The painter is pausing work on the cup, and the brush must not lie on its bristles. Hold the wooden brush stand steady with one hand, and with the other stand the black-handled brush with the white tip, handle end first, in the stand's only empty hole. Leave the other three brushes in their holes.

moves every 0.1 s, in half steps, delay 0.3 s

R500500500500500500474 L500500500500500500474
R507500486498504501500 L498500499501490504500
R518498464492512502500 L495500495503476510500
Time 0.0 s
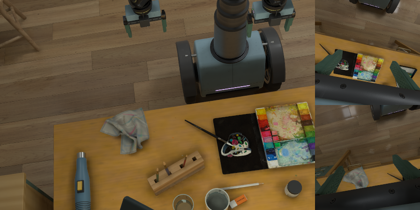C562 R459790470500600501599499511110e408750523 L557775452500600500599501511110e623734485

R528496443488520503500e520468459 L493502489505462517500
R536494424485524504500e529460447 L491502488506450523500
R540494417483528505500e538454440 L486502487509444525500
R542494415481530505500e544452441 L486500485509442525500
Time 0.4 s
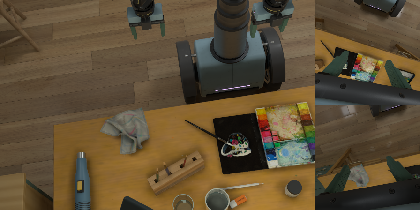C562 R461789465499600497600501505084e409747521 L556775452494600501597505524084e624734485

R540494415480528503500e547456444 L488500485507442525500
R540492415482528503500 L488500485507442525500
R540492415482528503500 L488500485507442525500
R540494415481528505500 L489502482509444525500
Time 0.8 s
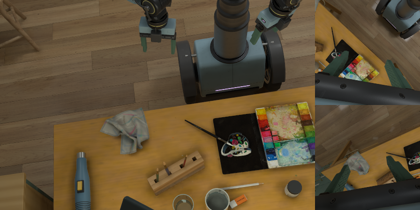C562 R470788447494599485599504483084e417737508 L553775449476597500576519562084e629737486

R539492413481530505500e568472445 L489500482509442525500
R539492413480530503500e571476448 L489498482507442525500
R540492415481528505500e574484450 L491498482507442525500e526496514
R538492416481528505500e578492451 L491500482507442525500
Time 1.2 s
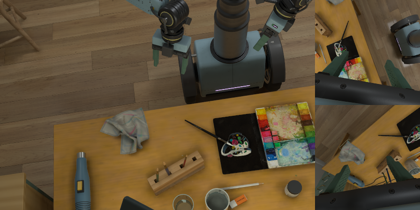C562 R479787428486596475593504462084e430730495 L551775445459591491538526589084e635740487

R532492432485524504500e566496462 L494498485506452521500
R518496458490516503500e542498479 L497500490505470513500
R509496473492510502500 L497498495502482508500
R508498477494506502500 L495500495502484506500
